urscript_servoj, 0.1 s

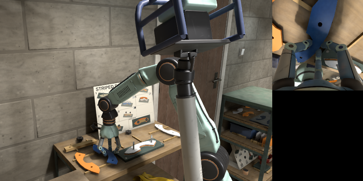R joints -13 12 105 -4 52 115, 428 94 879, -1 -1 -100, -17 -98 1, 22, tips 0 -25 146, 13 11 144, -12 10 144. Torso joints 140. Base. Camera -340 767 1480, 64 -72 -27, -74 -67 2
servoj([-0.2203, 0.2052, 1.8383, -0.0624, 0.9100, 1.9998])
rq_move(215)
set_thumb([0.000, -0.025, 0.146])
set_index([0.013, 0.011, 0.144])
set_middle([-0.012, 0.010, 0.144])
set_torso([0.140])
set_base([0.000, 0.000, 0.0000])

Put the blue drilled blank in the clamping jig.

servoj([-0.1944, 0.1384, 1.8122, -0.0542, 1.0008, 1.8308])
rq_move(242)
set_thumb([0.000, -0.009, 0.140])
set_index([0.008, 0.000, 0.140])
set_middle([-0.008, 0.000, 0.141])
